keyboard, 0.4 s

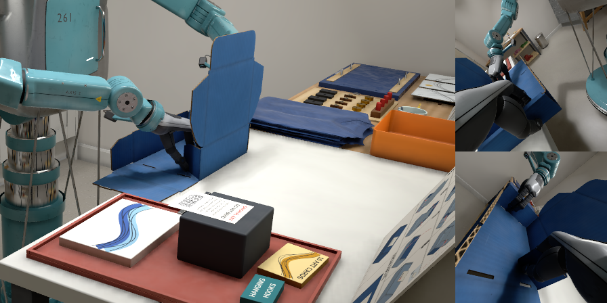R -44 462 1252, 32 95 4, 76 -28 59, 0, tips 16 42 124, 20 54 126, 3 53 124. L -16 448 1462, 0 100 1, 41 -1 91, 18, tips 16 -31 123, 20 -64 124, 4 -65 124. Base. Camera 1281, 3 32 95, 100 -9 0

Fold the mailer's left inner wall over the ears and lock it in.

L> x18 thumb 0 -2 -1 index 0 2 1 middle 0 3 0
